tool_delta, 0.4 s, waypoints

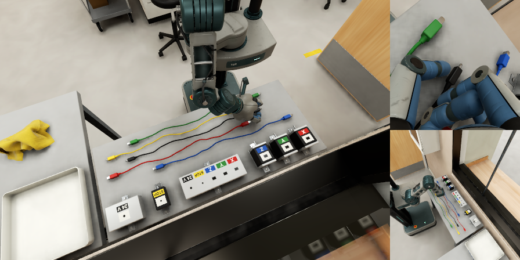R 236 699 377, 66 71 26, 37 -1 -93, 24, tips 0 -22 157, -17 0 122, 0 21 158, 22 0 94. Base. Camera 717, -4 92 38, 100 4 0

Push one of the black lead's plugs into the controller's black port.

R499500501500500500476t500519496i492500486m500484494r501500504 B500500500
